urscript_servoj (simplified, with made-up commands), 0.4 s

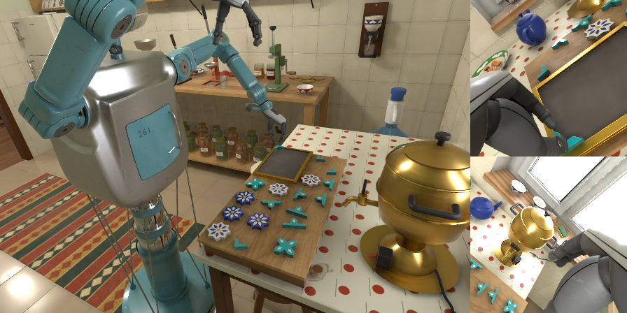R joints 138 -3 -77 75 -88 104 -101, 402 78 603, 0 0 -100, 100 0 0, 96, tips 15 -12 123, 21 106 124, 4 106 125. L joints 13 102 -53 108 63 -5 40, 365 486 133, 1 -14 -99, -100 0 -1, 6, tips 16 -32 124, 15 -62 126, 6 -43 71. Torso joints 339. Base. Camera 750 -607 694, -42 77 -48, 89 45 -8
right: servoj([2.4162, -0.0546, -1.3466, 1.3022, -1.5325, 1.8081, -1.7705])
right: rq_move(0)
right: set_thumb([0.015, -0.012, 0.123])
right: set_index([0.021, 0.106, 0.124])
right: set_middle([0.004, 0.106, 0.125])
left: servoj([0.2239, 1.7758, -0.9331, 1.8900, 1.0966, -0.0819, 0.6908])
left: rq_move(240)
left: set_thumb([0.016, -0.032, 0.124])
left: set_index([0.015, -0.062, 0.126])
left: set_middle([0.006, -0.043, 0.071])
set_torso([0.339])
set_base([0.000, 0.000, 0.0000])

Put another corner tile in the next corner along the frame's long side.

right: servoj([2.4165, -0.0567, -1.3468, 1.3000, -1.5327, 1.8080, -1.7709])
left: servoj([0.0521, 1.9665, -0.7993, 1.9673, 1.2328, 0.0107, 0.6952])
left: set_thumb([0.016, -0.032, 0.125])
left: set_middle([0.006, -0.043, 0.073])
set_base([0.000, 0.000, -0.0001])
